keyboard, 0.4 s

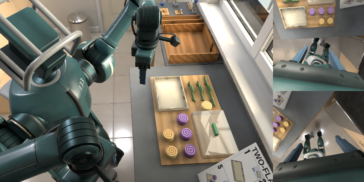R -94 525 159, 0 100 0, -52 0 -86, 110. L 30 524 516, 0 100 0, -23 0 -97, 71. Base. Camera 947, 0 77 64, 100 0 0

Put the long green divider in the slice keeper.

L> d62 f55 w43 q17 x52
